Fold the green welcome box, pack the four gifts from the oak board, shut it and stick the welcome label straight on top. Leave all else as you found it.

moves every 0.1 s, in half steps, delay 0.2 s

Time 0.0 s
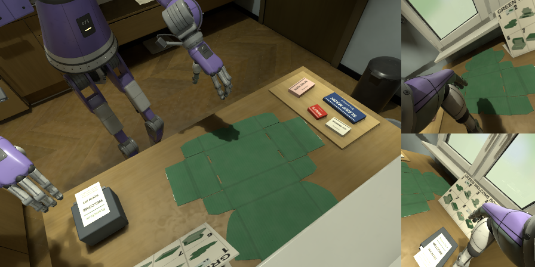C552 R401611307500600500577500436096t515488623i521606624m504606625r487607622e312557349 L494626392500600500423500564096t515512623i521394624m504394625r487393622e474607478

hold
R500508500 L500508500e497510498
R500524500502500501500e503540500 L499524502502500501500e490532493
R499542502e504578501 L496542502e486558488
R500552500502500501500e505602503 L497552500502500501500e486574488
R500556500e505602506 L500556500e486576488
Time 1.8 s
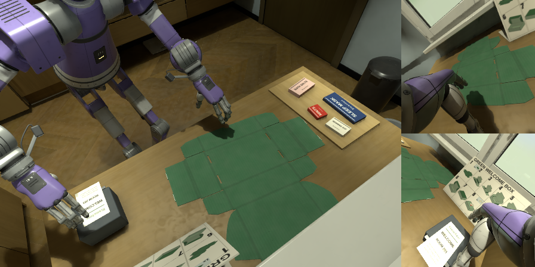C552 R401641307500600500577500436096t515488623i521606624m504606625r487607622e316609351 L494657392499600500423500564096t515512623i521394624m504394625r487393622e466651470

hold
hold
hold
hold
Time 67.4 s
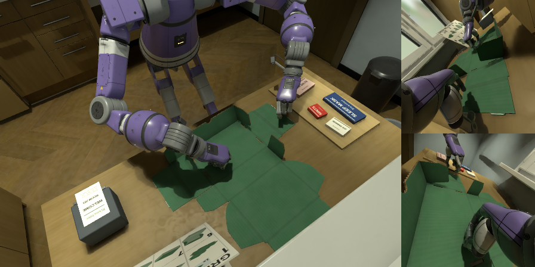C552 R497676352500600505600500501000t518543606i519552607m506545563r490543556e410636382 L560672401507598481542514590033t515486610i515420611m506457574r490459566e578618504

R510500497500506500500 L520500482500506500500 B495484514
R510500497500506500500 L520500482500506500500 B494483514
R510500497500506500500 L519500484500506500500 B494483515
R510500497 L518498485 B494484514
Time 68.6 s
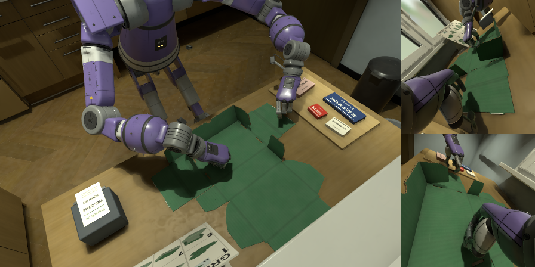C552 R498676352500600506600500501000t518543606i519552607m506545563r490543556e406637374 L561672401508598481542514590033t515486610i515420611m506457574r490459566e557623503

R504500498498504499500 L512500489500504500500 B496489510
R506500499498504499500 L513500492 B497490509
R507500497500504500500 L511500491500502500500 B497491508
L510500492500502500500 B497493506
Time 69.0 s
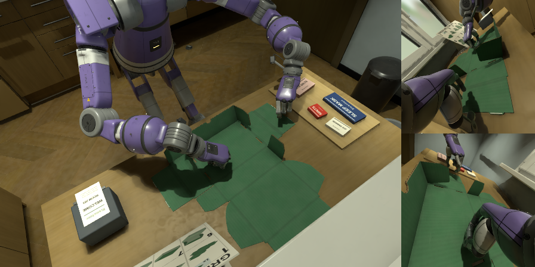C552 R497676352500600505600500501000t518543606i519552607m506545563r490543556e405638372 L561672402507598481542514590033t515486610i515420611m506457574r490459566e551624502

R506500499500502500500 L509500494 B498494505
L505500496500502500500 B498495504
L503500495 B499496503
hold
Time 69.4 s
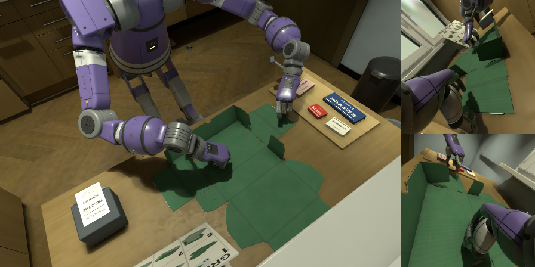C552 R498676352500600505600500501000t518543606i519552607m506545563r490543556e404638370 L561672401507598481542514590033t515486610i515420611m506457574r490459566e547625501

hold
L502502501
hold
R500500500
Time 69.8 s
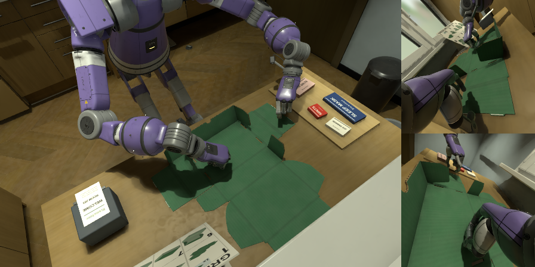C552 R497676352500600505600500501000t518543606i519552607m506545563r490543556e404638370 L561672401507598481542514590033t515486610i515420611m506457574r490459566e547625500

hold
hold
R512506496500486500500 L500508503500498500500
R522512493500476500500 L501518506
R517516493500480500500 L499522504500498500500
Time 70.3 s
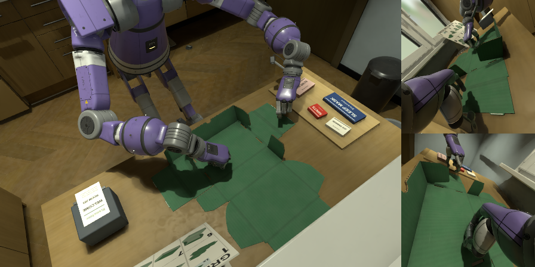C552 R498676352500600505600500502000t518543606i519552607m506545563r490543556e404638370 L561672401507598481542514590033t515486610i515420611m506457574r490459566e547625500

R507518497 L500520500
R500518500 L498512499
R500518500
R500524500 L500502500
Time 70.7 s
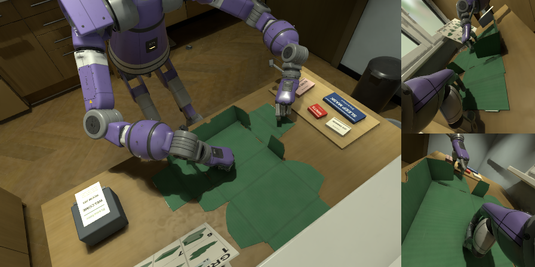C552 R501680351500600505599500514000t518543606i519552607m506545563r490543556e409637369 L561676402508598481541514590033t515486610i515420611m506457574r490459566e546626501

R499530502
R497530500t504521485
hold
hold
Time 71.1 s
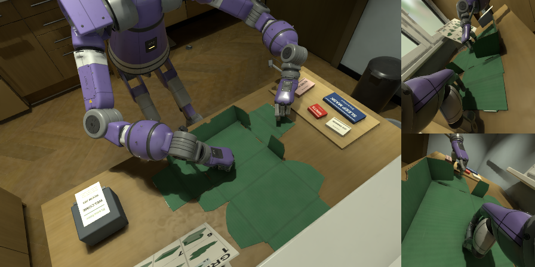C552 R501680351501600505599498514000t518542605i520552606m506545563r490543556e409637370 L560676402508598481541514590033t515486610i515420611m506457574r490459566e545627501

hold
hold
L505502496
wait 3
L502508497
L503514495
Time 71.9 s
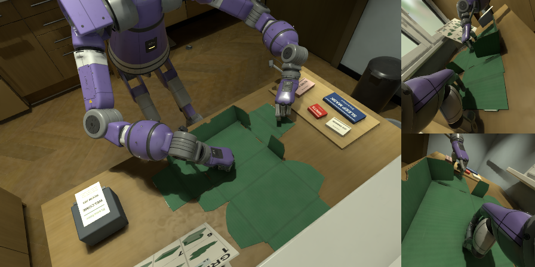C552 R501680351501600505599498514000t518542605i520552606m506545563r490543556e409637370 L561676402508598481541514590033t515486610i515420611m506457574r490459566e545627500

L501516496
L499512494
L497508493
L494506491
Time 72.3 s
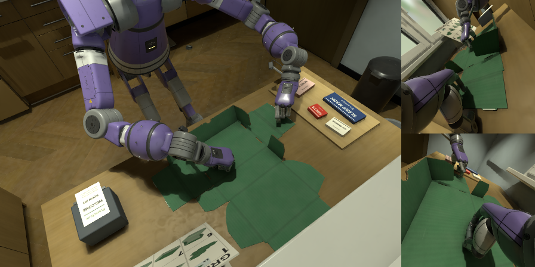C552 R501680351501600505599498514000t518542605i520552606m506545563r490543556e409637370 L561678402508598481541514590033t515486609i515420611m506457574r490459566e545628500

L491506491t501501501
L491506491
L493506493
L495504494t502501501
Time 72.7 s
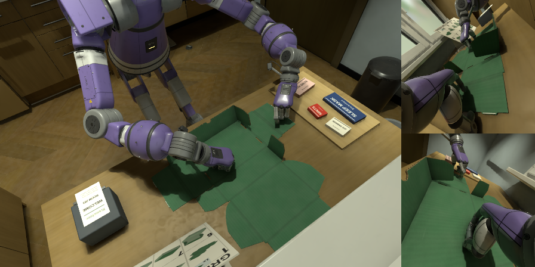C552 R501680351501600505599498514000t518542605i520552606m506545563r490543556e409637370 L559678400508598481541514590033t514486609i515420611m506457574r490459566e545628499

L496500495498500503500
L499494494494500508500t503500500
L500486497492500511500t504499500
L500480497490500515500t504499499
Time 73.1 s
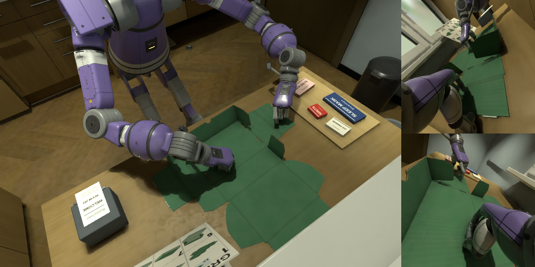C552 R501680351501600505599498514000t518542605i520552606m506545563r490543556e409637370 L559678400507598481541515590035t513488610i515420611m506457574r490459566e545628499

L498476496487500518500t504498499
L496474495486500520500
L495470494485500521500
L491468491487498522500t504497498
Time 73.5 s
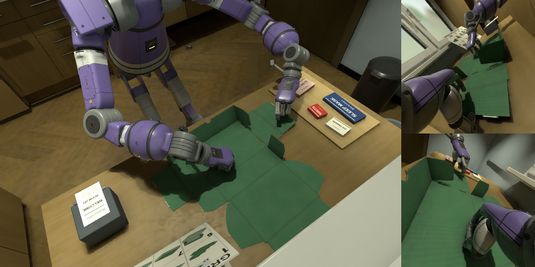C552 R501680351501600505599498514000t518542605i520552606m506545563r490543556e409637370 L558672400495596472539528588036t514489610i515420611m506457574r490459566e544629500

L488470486489498519500
L480474483t505496498
L472482478500500500500
L466492471506502492500
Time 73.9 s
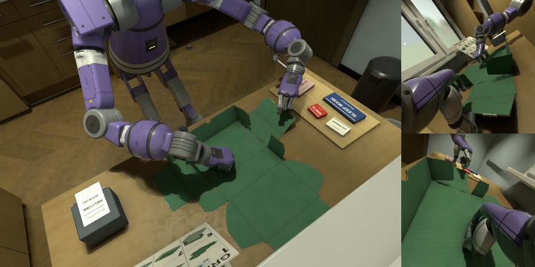C552 R501680351501600505599498514000t518542605i520552606m506545563r490543556e409637370 L557665399485592465534538586034t515487609i515420611m506457574r490459566e544629501

L468504475510506490500t505499501
L473514479511512491500
L477522484510514492500
L475522483513516492500
